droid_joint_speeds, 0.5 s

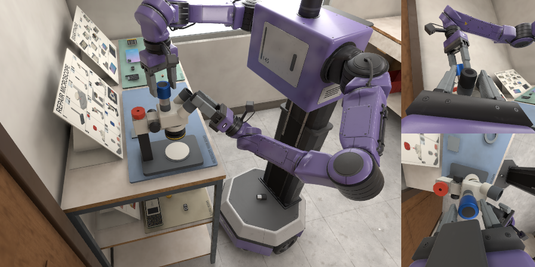R joints 95 21 106 83 -34 -139 -164, 520 -57 1156, 0 0 -100, -99 -17 0, 55. L joints 73 44 65 123 114 -79 -41, 430 -5 1119, 54 -64 55, -55 -76 -35, 52. Torso joints 809. Base. Camera 739 575 1607, -34 -63 -70, -88 48 0

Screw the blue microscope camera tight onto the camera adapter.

[0.17, 0.04, -0.23, 0.00, -0.01, 0.26, 0.66, 0.58, 0.00, 0.00, 0.00, 0.00, 0.00, 0.00, 0.00, 0.68, 0.000, 0.000, 0.000, 0.000]
